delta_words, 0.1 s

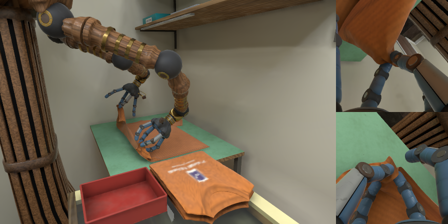R -149 469 1031, -76 53 -36, -45 -3 89, 2, tips 0 -8 178, 45 0 179, 0 14 179, -45 0 179. L -345 362 1445, -61 74 -29, 43 0 -90, 0, tips 0 8 181, 124 0 174, 0 -11 183, -115 0 177. Base. Camera 1377, -1 28 96, 100 3 0

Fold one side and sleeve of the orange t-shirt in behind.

R right 5 down 2 away 3 close 2t500505496i500500500m500492496r500500500 L right 14 down 10 away 7 tipaway 0 open 1t500480488i505500496m500531480r500500500 B500500500
